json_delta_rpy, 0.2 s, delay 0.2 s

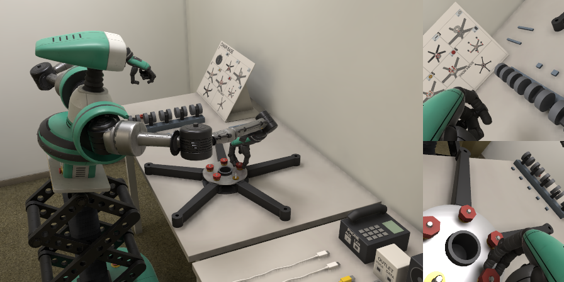R 546 -184 62, -1 -1 -100, -43 90 -1, 21, tips 15 29 124, 24 65 125, 6 65 125, -10 41 58, -21 40 53. L 356 462 183, 1 1 -100, -97 26 -1, 21, tips 17 -22 107, 17 -72 108, 7 -44 75, -9 -40 66, -22 -39 60. Base. Camera -84 -1573 954, 31 83 -46, 93 -37 -3

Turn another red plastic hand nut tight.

{"right": {"position": {"x": -0.1, "y": 0.6, "z": 1.1}, "rotation": {"roll": 0.3, "pitch": -0.2, "yaw": -21.5}, "grip": 0.07}}
